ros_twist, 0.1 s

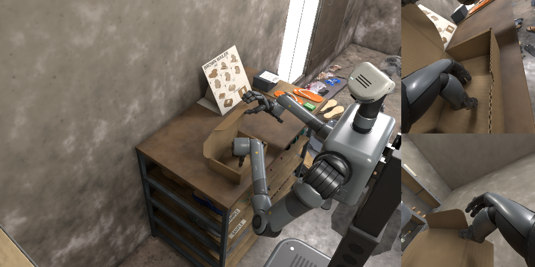R 547 -139 242, 43 90 -2, 4 1 100, 47, tips 17 17 124, 27 82 123, 6 79 124, -15 77 121. L 492 -20 18, 0 0 -100, -55 84 0, 47, tips 16 -14 123, 26 -77 124, 6 -77 124, -15 -78 121. Base. Camera -35 1011 1249, 44 -59 -68, -80 -59 0

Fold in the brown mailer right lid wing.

right_twist: {linear: {x: 0.077, y: -0.159, z: -0.022}, angular: {x: -0.01, y: 1.38, z: 0.01}}
right_gripper: {position: 0.048}
right_thumb: {thumb_x: 0.000, thumb_y: 0.000, thumb_z: 0.000}
right_index: {index_x: -0.005, index_y: -0.042, index_z: 0.009}
right_middle: {middle_x: 0.000, middle_y: 0.000, middle_z: 0.000}
right_ring: {ring_x: 0.000, ring_y: 0.000, ring_z: 0.000}
left_twist: {linear: {x: 0.000, y: 0.000, z: 0.000}, angular: {x: 0.00, y: 0.00, z: 0.00}}
left_gripper: {position: 0.032}
left_thumb: {thumb_x: 0.000, thumb_y: 0.000, thumb_z: 0.000}
left_index: {index_x: 0.000, index_y: 0.000, index_z: 0.000}
left_middle: {middle_x: 0.000, middle_y: 0.000, middle_z: 0.000}
left_ring: {ring_x: 0.000, ring_y: 0.000, ring_z: 0.000}
cmd_vel: {linear: {x: 0.000, y: 0.000}, angular: {z: 0.00}}
